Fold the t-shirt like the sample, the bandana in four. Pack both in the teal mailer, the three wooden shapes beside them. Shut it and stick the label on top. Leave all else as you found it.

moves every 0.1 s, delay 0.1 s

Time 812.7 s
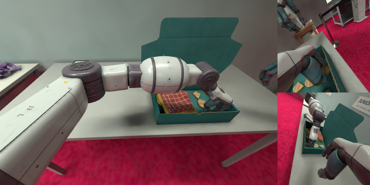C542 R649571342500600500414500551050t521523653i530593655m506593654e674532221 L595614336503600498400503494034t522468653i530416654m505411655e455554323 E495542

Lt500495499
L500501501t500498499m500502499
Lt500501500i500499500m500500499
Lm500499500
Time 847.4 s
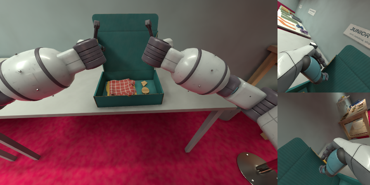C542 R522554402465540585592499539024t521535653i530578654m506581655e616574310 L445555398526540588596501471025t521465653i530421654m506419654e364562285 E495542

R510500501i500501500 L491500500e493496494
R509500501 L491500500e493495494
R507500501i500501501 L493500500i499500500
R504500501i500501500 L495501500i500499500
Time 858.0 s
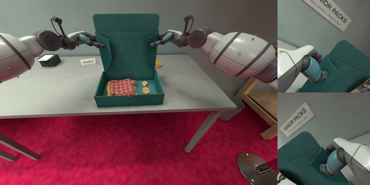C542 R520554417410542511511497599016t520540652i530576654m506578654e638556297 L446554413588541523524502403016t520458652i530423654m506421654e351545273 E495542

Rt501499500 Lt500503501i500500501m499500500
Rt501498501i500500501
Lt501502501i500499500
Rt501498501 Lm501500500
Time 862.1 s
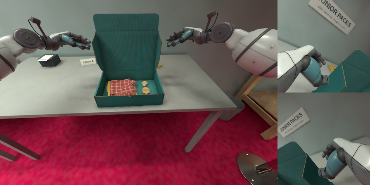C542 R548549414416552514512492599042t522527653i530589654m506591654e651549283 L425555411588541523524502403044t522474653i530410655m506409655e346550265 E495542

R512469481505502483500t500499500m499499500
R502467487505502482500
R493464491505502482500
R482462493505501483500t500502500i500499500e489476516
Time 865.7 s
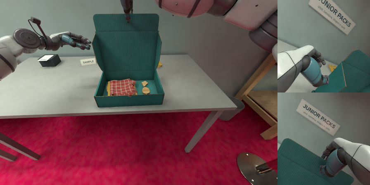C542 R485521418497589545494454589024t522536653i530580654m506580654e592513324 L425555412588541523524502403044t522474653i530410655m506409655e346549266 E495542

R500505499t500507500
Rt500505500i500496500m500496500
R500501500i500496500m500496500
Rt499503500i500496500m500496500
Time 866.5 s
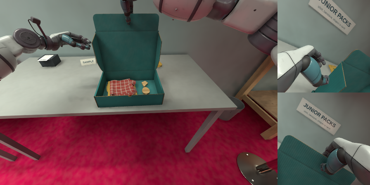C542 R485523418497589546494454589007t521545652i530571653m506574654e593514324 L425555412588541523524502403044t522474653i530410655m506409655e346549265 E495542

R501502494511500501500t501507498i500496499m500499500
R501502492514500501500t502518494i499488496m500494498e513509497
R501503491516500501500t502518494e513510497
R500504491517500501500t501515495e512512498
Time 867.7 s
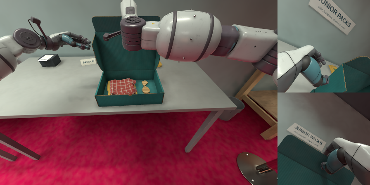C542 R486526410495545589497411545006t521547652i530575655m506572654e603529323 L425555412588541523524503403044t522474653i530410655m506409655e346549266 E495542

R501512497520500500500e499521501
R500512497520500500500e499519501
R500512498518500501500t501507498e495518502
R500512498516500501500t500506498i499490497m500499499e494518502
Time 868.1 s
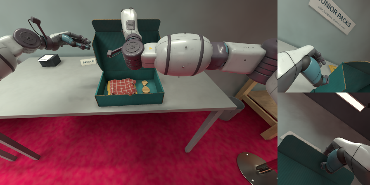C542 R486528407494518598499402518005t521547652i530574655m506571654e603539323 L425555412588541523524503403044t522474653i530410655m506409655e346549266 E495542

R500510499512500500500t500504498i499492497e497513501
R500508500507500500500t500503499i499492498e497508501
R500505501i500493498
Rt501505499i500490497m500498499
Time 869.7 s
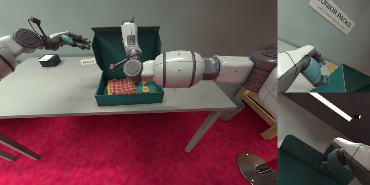C542 R486534403492503600500400503000t521551651i529571654m506572654e603545323 L425555412588541523524503403044t522474653i530410655m506409655e346549266 E495542

R500513501t500502499e497502501
R500513501t500501500
R500513502i500492498m500496499
R500512502
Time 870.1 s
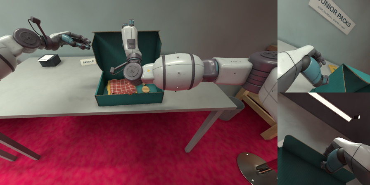C542 R486536402492503600500400503000t521550651i529570654m506571653e602546323 L425554412588541523524503403044t522474653i530410655m506409655e346549266 E495542

R500511503i500493498m500497499
R500510503t501500500i500495499
R500509503t500499500i500497499m500499499
Rt500498500
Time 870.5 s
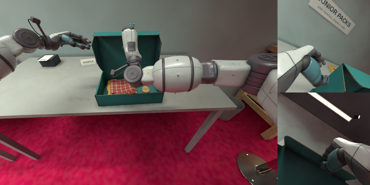C542 R486539402492503600500400503001t522549652i530570654m506571653e602548323 L425554412588541523524503403044t522474653i530410655m506409655e346549266 E495542

R500506503i500498499m500501500
Rt500496501i501500500m500499501
hold
hold
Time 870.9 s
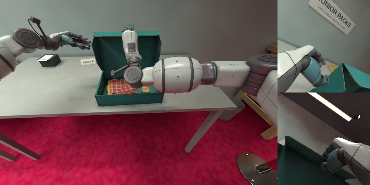C542 R486540402492503600500400503007t521546652i530574655m506574655e602548323 L425554412588541523524503403044t522474653i530410655m506409655e346549266 E495542

Rm500496500
Ri499496499m500495499
R500501501500500500500
R500501501i499495499m500495498
Rm500495498
Ri500496499m500495498
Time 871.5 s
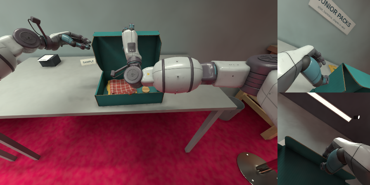C542 R486539402492502600500400502006t521545653i530572655m505572655e602548323 L425554412588541523524503403044t522474653i530410655m506409655e346549266 E495542

Rm500495498
Ri500496498m500495497
R501506503498501500500m501495497
R501509503
R501510503
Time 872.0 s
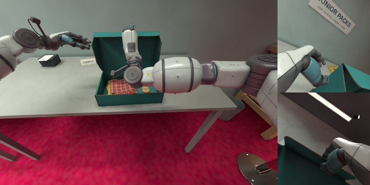C542 R486540402493503600500400503005t521545653i530571654m506571654e602548323 L425554412588541523524503403044t522474653i530410655m506409655e346549266 E495542

R501510503499501499500
R500509504
R500509504
Rm500496499
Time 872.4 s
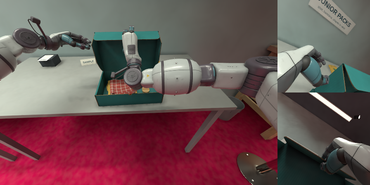C542 R486542402493503600500400503005t521545653i530571654m506571654e602550323 L425554412588541523524503403044t522474653i530410655m506409655e346549266 E495542

R501504503i500497500
R501498503
R501493503e499493501
R501490501498500500500e502491500
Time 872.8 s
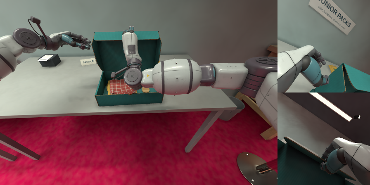C542 R486541402493504600500400504005t521545653i530570655m506570654e602549323 L425554411588541523524502403044t522474653i530410655m506409655e346549266 E495542

R501489498497500500500e504491499
R501489495497500500500m500498498e503492499
R501491493497501500500
R501494492497501500500i500499499m500499499
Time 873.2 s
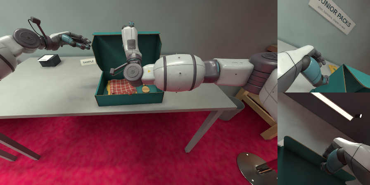C542 R486536400493507600500400507004t521545653i530569655m506569653e603546322 L425555412588541523524503403044t522474653i530410655m506409655e346549266 E495542

R501496489497500500500i500500499
R501498484497500500500m499500500
R502501481i500501500e505499498
R502504479498500499500m500500501e504498498
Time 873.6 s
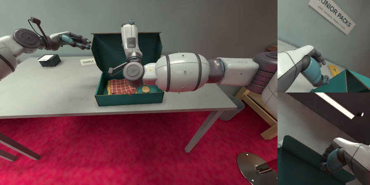C542 R486536394493511599500401511004t521545653i530570654m505570653e605545321 L425555412588541523524502403044t522474653i530410655m506409655e346549266 E495542

R501506479497500499500i500501501m500500501e504500498
R501508478497500500500e501503499
R501510478498501500500
R501511479498501500500
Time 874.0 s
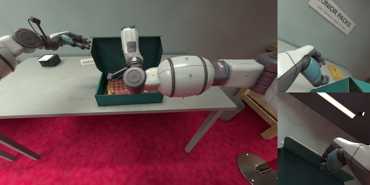C542 R487538384493514599499401514006t521545653i530572655m505572655e607546321 L425554411588541523524502403044t522474653i530410655m506409655e346549266 E495542

R501511480497500500500m501499499
R502511482497500500500e503505498
R501509485498500500500e502503499
R500507490m500498499e499501500
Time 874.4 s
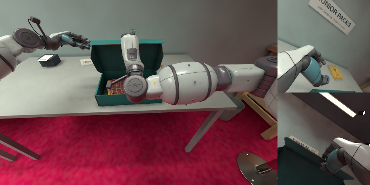C542 R488543377493517598499402517006t521545653i530572655m506572655e608549320 L425554412588541523524503403044t522474653i530410655m506409655e346549266 E495542

R500505494i500499499
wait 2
R500501500
Ri500499500
R500502499t500499501 L500499500499500501500t500501500i500499500m500499500
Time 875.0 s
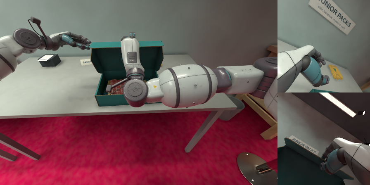C542 R488544375493518598499402518006t521545653i530572654m506572655e608549320 L425555412588541523524502403044t522474653i530410655m506409655e346549266 E495542

R500504496499500500500 L500497502498502504500
R500508493498500500500t500498501i501500500m500500499 L501495504496504507500t500503500i500498500m500498500
R500512490498500500500t500499500i500501500 L504495506493506511500t500503500i500497500m500497500
R501514488498500500500t500498500m500501499 L505494506492507514500t500502500i500498500m500498500
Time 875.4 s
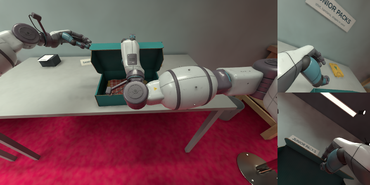C542 R488547373493520598499402520009t521544654i530573655m506573654e608551320 L425554413585550516519499402048t522476653i530408655m506407655e349546270 E495542

R501515487497500499500t500498499i500502499m500501499e500507499 L507494506491508515500t500504500i500496500m500496500
R501515487497500499500e500504500 L507496506491508516500t500502500i500498500m500499500
R501515487497499500500t500496500i500503499m501503499e500506499 L510497505491508516500t500505500i500496500m500496500
R501516487497499500500t500497500m501501499e501508498 L512498504491508516500t500501500i500499500m500499500
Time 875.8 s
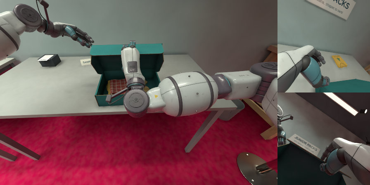C542 R488552368493523597498403522013t521542653i530576654m506576654e608553320 L427553414575566501510491401054t521479653i530405655m506405655e354540278 E495542

R501516487497499500500t500495500i499504499m501504499e501508498 L515499504491507516500t500504500i500496500m500496500
R501516488497499500500i500502500e501508498 L519501503491508515500t500501500i500499500m500499500
R501516488497499500500t500495500i500505500m500503499e501509498 L525505503491508515500t500505500i500495500m500496500
R501515489497499500500i500503501m499502501e502508498 L530508503491508516500t500501500i500499500m500499500
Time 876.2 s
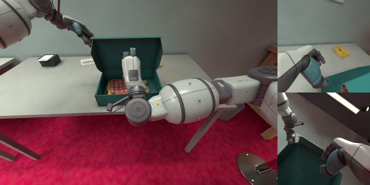C542 R489559362491527596498404527024t521536653i530581654m507581653e608557319 L435554414557580482501477403061t521482653i530402655m506401655e367529292 E495542

R502516489496499500500t501495500i500504500m499504501e503506498 L535510502492508516500t500504500i500496500m500496500
R502515489496498500500 L538513502492508516500t501501501i500499500m500499500
R502515488496498499500t500494500i500504500m500505500 L541515502492507515500t501505501i500496500m500495500
R502516489496498499500t500498500i500502500m500502500 L542518503491507515500t502502501i500499500m500499500e548486529
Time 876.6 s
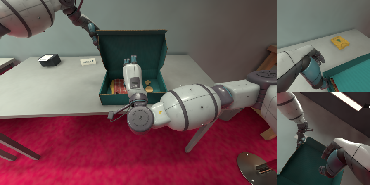C542 R489566357489532594496405532033t521531653i530585654m506585654e609560317 L449559414536587466496465406068t520487654i530398655m506398655e384523304 E495542

R502517490496498500500t500495500i500504500m500504500 L542519504491507515500t502504500i500496500m500496500e552486528
R501517490496498500500t500498500m500502500 L542519504492507514500
R502516491496498499500t500495500i500505500m500505500e503504496 L541519505494507513500t503506499i500494500m500494500
R501517490495498499500t500498500i500502500m500502500e503505496 L539522504495506511500i500497500m500497500
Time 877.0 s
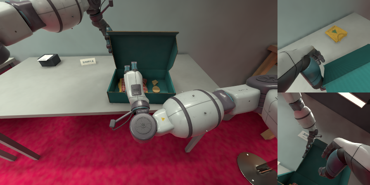C542 R490573352487537592495407537041t521528653i530589654m506589654e611563316 L464566415515587453495454412078t520492653i530394655m506394655e405519314 E495542

R501517491495499499500t500495500i500505500m500504500e503506497 L538524504495505509500t503506500i500496500m500496500
R501517491495499499500t500498500i500502500m500502500e502507497 L535528504496504509500t503503500
R501517492495499499500t500496500i500504500m500504500e503506498 L527534504496503509500t502502500i500497500m500497500
R501517492495499500500i500501500m500502500e503506498 L518539501497503507500
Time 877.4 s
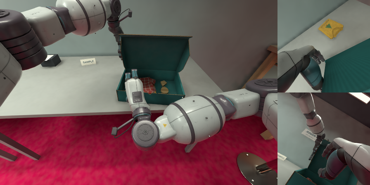C542 R490580349486543589493410542048t521524653i530593654m506592654e611566315 L476575416503585447495448415087t522498653i530391655m506391655e420521319 E495542

R501518493495499500500t500497500i500502500m500502500 L509543498
R500517493495499499500i500502500m500502500 L503539496t501499501
R500513494496499499500t500498500 L499531496t500498501
R500508496497499499500 L500521497
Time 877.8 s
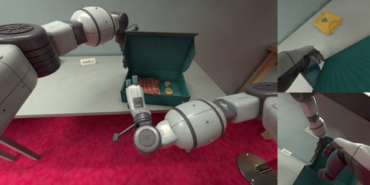C542 R490587346485549586492413548054t521521653i530595654m506596654e613569313 L479590416499584446495447416086t523497653i530393655m506389655e425528321 E495542

L500520496t499498500i499495500
R500503502499500500500 Lt499498500i499493500
Li500491500
Lt499499500i500489500
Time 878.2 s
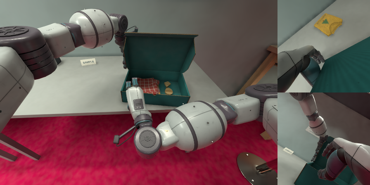C542 R490588345485550585491414550055t521520653i530596654m506596654e613570314 L479590417500586450495450414083t522495654i530396654m506389655e422529321 E495542

Li500487500
Li500486500
R500501503 Li500484499
R500502504 Li500483499
Li500482499
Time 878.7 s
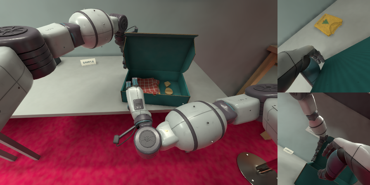C542 R490588346485550585491414550055t521520653i530596654m506596654e613570314 L479590417500586450495450414082t521495654i529395655m506389655e422529321 E495542

Lt500500499i500481498
Li501480498
Li501479498
L499517498i501478498
L498515499t500501500i501477498
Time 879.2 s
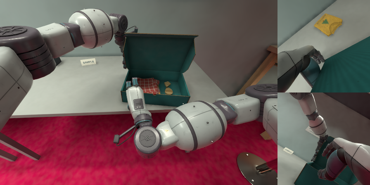C542 R490588346485550585491414550055t521520653i530596654m506596654e613570314 L479590416500586450495450414082t521494653i530394655m506389655e422529322 E495542

L495510501i500477497
L492503503i500476497
L486494505i499476496
L480485506e505487500
